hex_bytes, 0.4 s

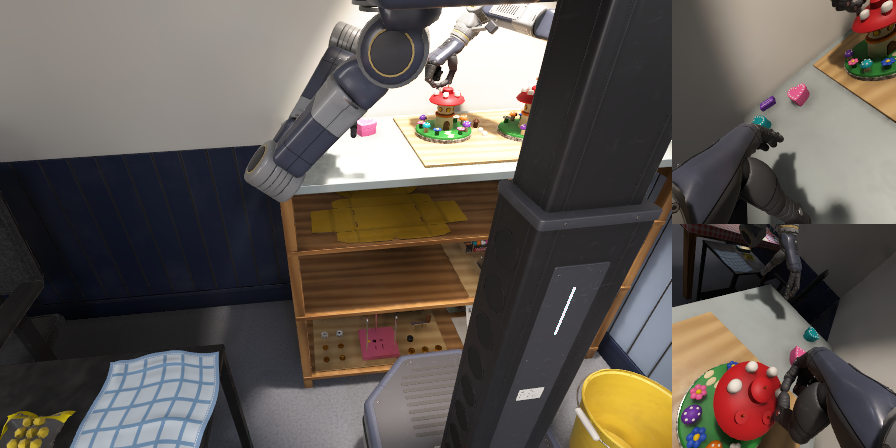R 298 305 1176, 0 100 1, -96 0 -28, 0, tips 17 38 106, 19 53 107, 6 44 74, -10 40 66, -21 39 60. L 25 329 948, 0 100 0, 12 0 -99, 96, tips 15 12 123, 21 -106 124, 4 -106 125, -13 -107 122, -28 -104 102. Base. Camera 1303, -2 55 83, 100 3 0

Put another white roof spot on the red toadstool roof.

8087407587D37FA932DA38007AF8037FA85E7FB8008008008008008008008008007FE8067FE800800800000800800800800800800800800800800800800800800800800800800
